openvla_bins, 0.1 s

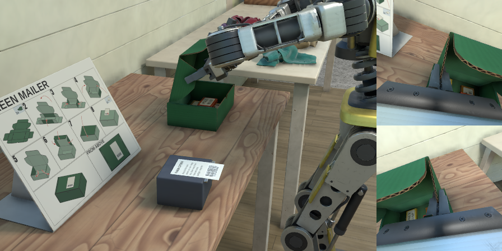R 73 -229 1643, -78 34 53, 42 -33 84, 2. L 5 -146 1453, -84 40 38, 21 -42 89, 2. Base. Camera 612, 0 -92 -40

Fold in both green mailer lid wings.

132 132 129 133 122 139 0 132 132 128 131 124 141 1 128 128 128
